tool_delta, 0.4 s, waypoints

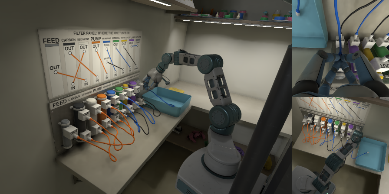R 40 417 1140, -46 85 25, -87 -37 -34, 5, tips 0 -15 155, 13 0 155, 0 8 152, -8 0 152. Base. Camera 1472, 3 40 92, 100 -8 0

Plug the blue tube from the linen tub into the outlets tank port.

R496505500476474499495t500531477i455500457m500463464r537500464 B500500499
